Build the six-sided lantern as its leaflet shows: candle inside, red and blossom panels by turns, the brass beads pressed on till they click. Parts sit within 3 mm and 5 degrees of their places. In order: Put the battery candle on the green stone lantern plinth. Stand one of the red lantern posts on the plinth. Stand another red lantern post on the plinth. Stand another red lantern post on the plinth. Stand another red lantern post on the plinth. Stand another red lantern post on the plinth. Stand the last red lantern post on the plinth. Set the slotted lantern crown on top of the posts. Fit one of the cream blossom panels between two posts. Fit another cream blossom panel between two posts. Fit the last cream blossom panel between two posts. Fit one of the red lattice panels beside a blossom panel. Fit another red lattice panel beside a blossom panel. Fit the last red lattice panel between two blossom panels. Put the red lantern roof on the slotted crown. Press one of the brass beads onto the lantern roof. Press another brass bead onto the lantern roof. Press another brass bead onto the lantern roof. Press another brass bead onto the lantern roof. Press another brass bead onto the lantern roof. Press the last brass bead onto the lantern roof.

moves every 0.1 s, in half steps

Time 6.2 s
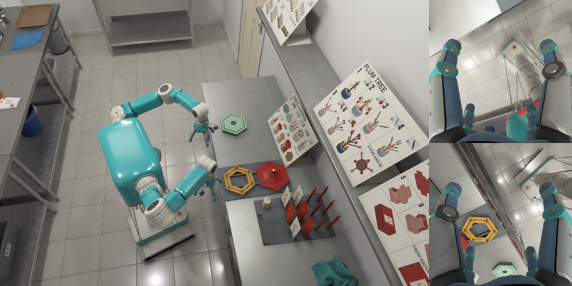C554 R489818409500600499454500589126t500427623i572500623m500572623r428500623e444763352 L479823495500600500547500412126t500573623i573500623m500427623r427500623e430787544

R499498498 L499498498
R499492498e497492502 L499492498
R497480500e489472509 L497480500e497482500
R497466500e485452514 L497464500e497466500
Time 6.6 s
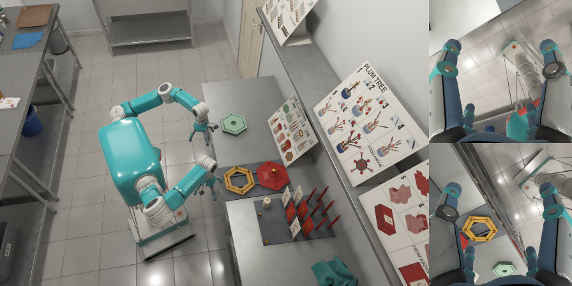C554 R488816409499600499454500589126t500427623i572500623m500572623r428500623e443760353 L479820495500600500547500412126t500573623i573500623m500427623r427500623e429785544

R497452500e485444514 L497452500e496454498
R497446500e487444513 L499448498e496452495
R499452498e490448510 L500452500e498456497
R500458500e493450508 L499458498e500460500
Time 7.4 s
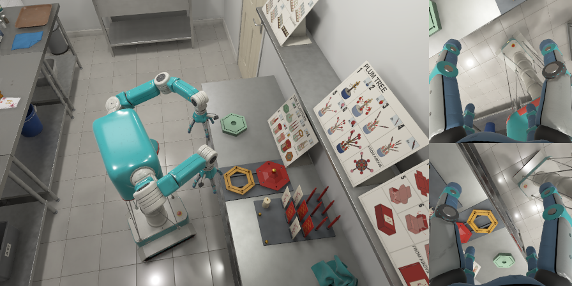C554 R488796409499600499454500589126t500427623i572500623m500572623r428500623e438737358 L480801495500600500547500412126t500573623i573500623m500427623r427500623e429765543

R499478498e494460509 L497478500e501474504
hold
hold
hold
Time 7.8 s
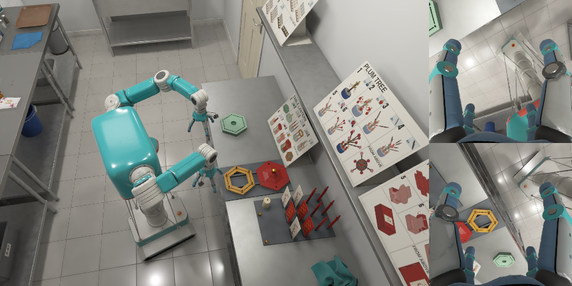C554 R489795409499600499454500589126t500427623i572500623m500572623r428500623e438732359 L479800495500600500547500412126t500573623i573500623m500427623r427500623e429762544

hold
hold
R498496501 B500500498
B501500492
B502500482
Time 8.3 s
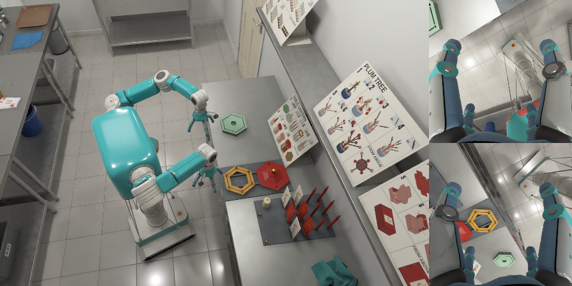C554 R488795408499600500454500589126t500427623i572500623m500572623r428500623e437732359 L480799495500600500547500412126t500573623i573500623m500427623r427500623e429762543

B503500472
R495496496 L498496497 B504499464
R496498495 B505497458
L502498499 B506496451
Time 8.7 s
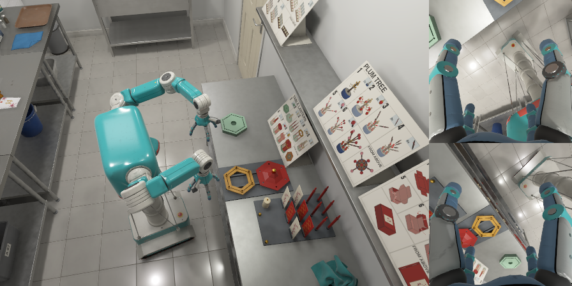C554 R483795399500600500464500593126t500427623i572500623m500572623r428500623e427732355 L484799486500600500537500407126t500573623i573500623m500427623r427500623e439762539

L502500499 B507495445
B508494440
B509492438
B509490438
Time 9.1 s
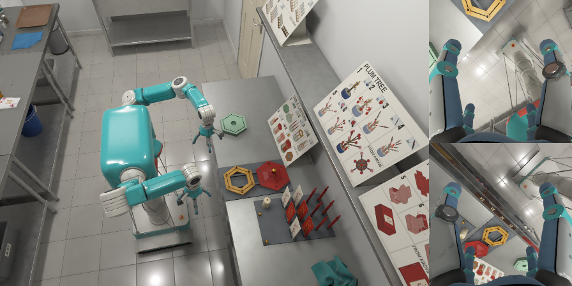C554 R472795382499600500483500599126t500427623i572500623m500572623r428500623e408732351 L490799468500600500518500402126t500573623i573500623m500427623r427500623e456762529

L502498499 B509488435
B509486435
B509483434
B509481434
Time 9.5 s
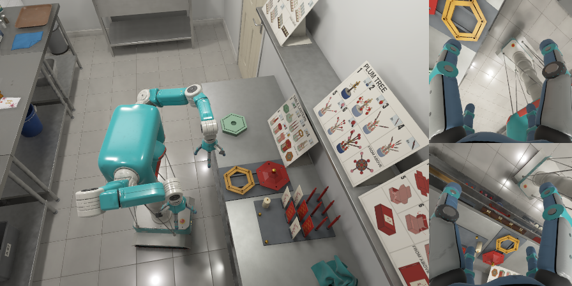C554 R454795367499600500507500600126t500427623i572500623m500572623r428500623e385732351 L492799445500600500494500400126t500573623i573500623m500427623r427500623e475762512

R499498498 B510479437
B511476441
B511474445
B512472449
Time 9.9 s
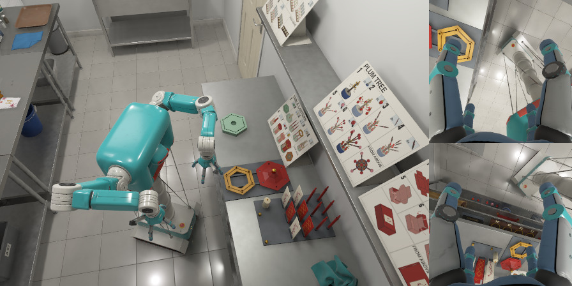C554 R436795356499600500529500596126t500427623i572500623m500572623r428500623e362732357 L490799425500600500473500404126t500573623i573500623m500427623r427500623e488762492

B513470454
R502498499 B512469458
R502498499 B511468464
B510466472
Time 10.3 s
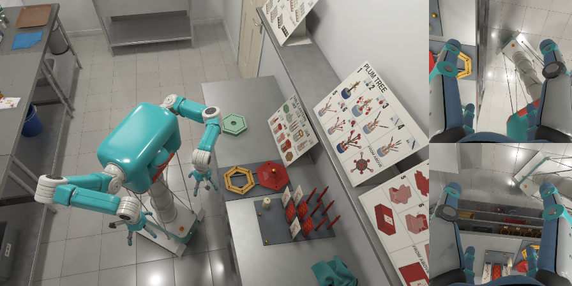C554 R418795350499600500547500588126t500427623i572500623m500572623r428500623e347732365 L485799406500600500454500411126t500573623i573500623m500427623r427500623e496762474

B509465481
B507463488
R502498499 B505462496
B504462502
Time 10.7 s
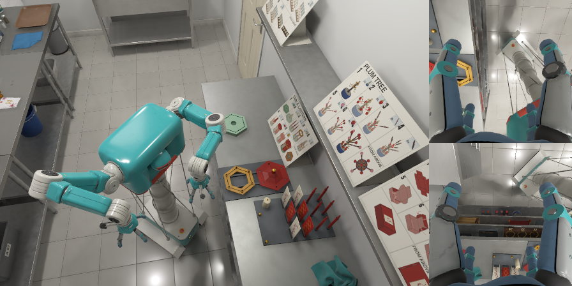C554 R410795347499600500556500583126t500427623i572500623m500572623r428500623e342732369 L482800397500600500445500416126t500573623i573500623m500427623r427500623e499762465

B503461503
B504461502
B507461494
B513461490
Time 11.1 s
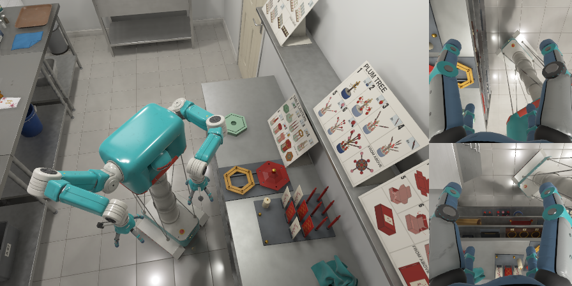C554 R406795347499600500559500581126t500427623i572500623m500572623r428500623e340732370 L480799393500600500442500419126t500573623i573500623m500427623r427500623e501762460

B519460487
B525460479
B530460471
B534459463
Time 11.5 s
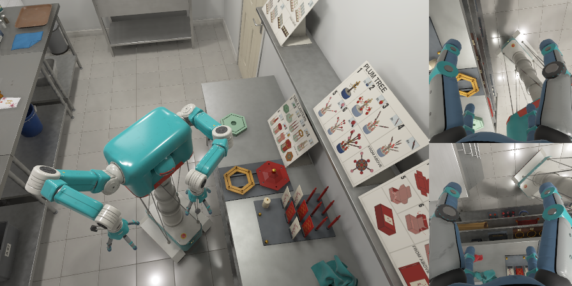C554 R401795341499600500568500573126t500427623i572500623m500572623r428500623e338732372 L480799378500600500432500426126t500573623i573500623m500427623r427500623e509762442

B537458457
R499498498 B541457451
L499498498 B544456446
B545455443
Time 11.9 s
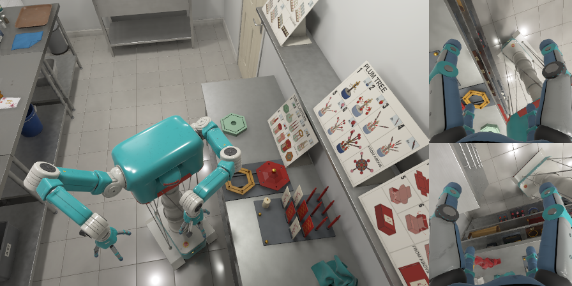C554 R391795332499600500582500558126t500427623i572500623m500572623r428500623e335732376 L476799353500600500419500441126t500573623i573500623m500427623r427500623e517762410

B547453441
B547452442
B546450442
B545449443
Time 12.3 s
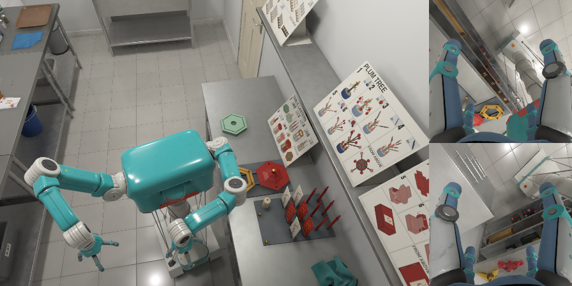C554 R380795326500600501592500540126t500427623i572500623m500572623r428500623e334732381 L467799329500600500409500459126t500573623i573500623m500427623r427500623e518762371

B543447447
B541445452
B537444457
B532442463
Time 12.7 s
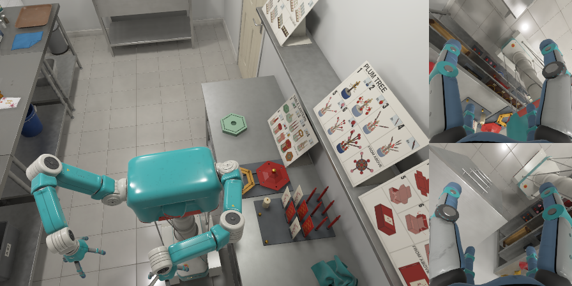C554 R366795321500600501599500516126t500427623i572500623m500572623r428500623e335732385 L451800302500600500402500483126t500573623i573500623m500427623r427500623e513762336

B528441472
B524439481
B518438489
B513437497
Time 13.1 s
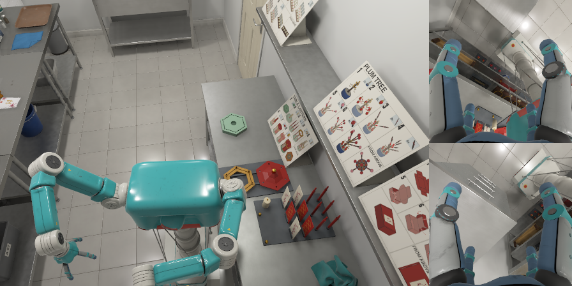C554 R358795320500600501600500503126t500427623i572500623m500572623r428500623e336732388 L440800290500600500400500496126t500573623i573500623m500427623r427500623e505762316

B509436507
R500496507 L502494509
B498435518
B488437492
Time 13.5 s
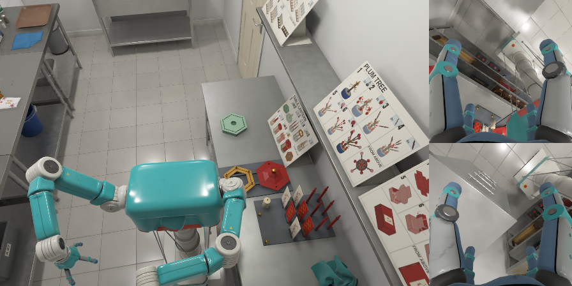C554 R361795315500600501600500508126t500427623i572500623m500572623r428500623e336732382 L445799290500600500400500491126t500573623i573500623m500427623r427500623e509762319

B480439480
L493494513 B473439482
B465440484
B458441485
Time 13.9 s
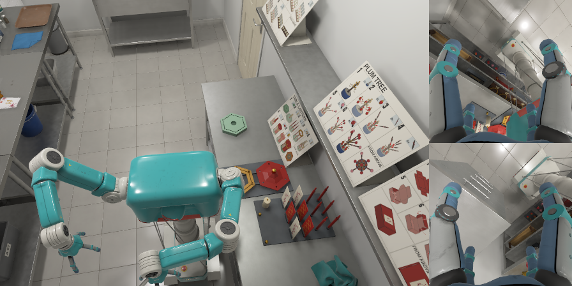C554 R361795328500600501600500510126t500427623i572500623m500572623r428500623e334732394 L445799304500600500401500489126t500573623i573500623m500427623r427500623e509762334

B451442487
B446444488
B441445489
B437447490
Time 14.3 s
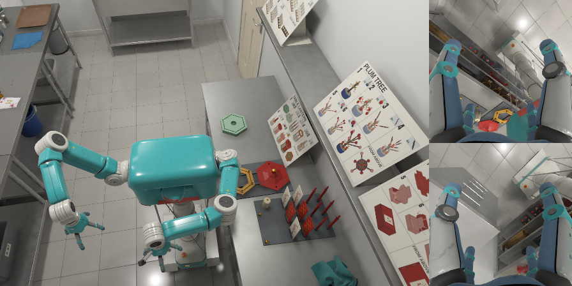C554 R360795351500600501599500513126t500427623i572500623m500572623r428500623e332732416 L445800329500600500401500486126t500573623i573500623m500427623r427500623e508762361

B435448490
B435450490
B435451490
B438453490
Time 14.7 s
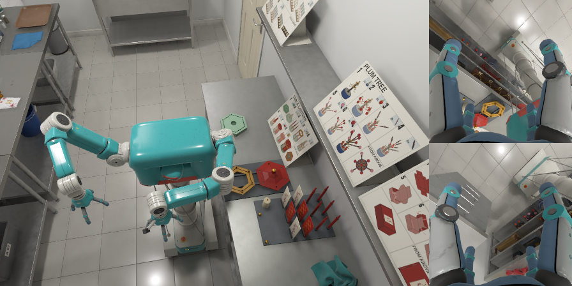C554 R359795378500600501599500516126t500427623i572500623m500572623r428500623e328732442 L444799359500600500401500483126t500573623i573500623m500427623r427500623e505762393

B441454490
R500498500 B446455489
B451457488
B458458487
